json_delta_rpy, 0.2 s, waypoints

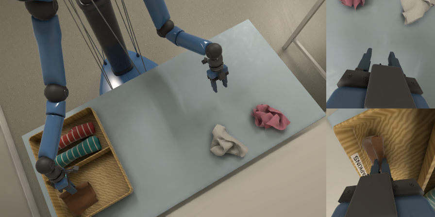R 692 -532 74, 50 0 -87, -87 0 -50, 10. L 601 357 101, 50 0 -86, -1 -100 0, 50. Base. Camera 932 -107 1318, -29 12 -95, 49 87 -4

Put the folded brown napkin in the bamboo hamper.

{"right": {"position": {"x": -15.2, "y": -0.4, "z": -18.0}, "rotation": {"roll": 0.0, "pitch": 5.3, "yaw": 0.0}, "grip": 0.07}, "left": {"position": {"x": 0.1, "y": 0.1, "z": -0.1}}, "base": {"forward": -0.1, "left": -0.1, "turn_left": 0.0}}
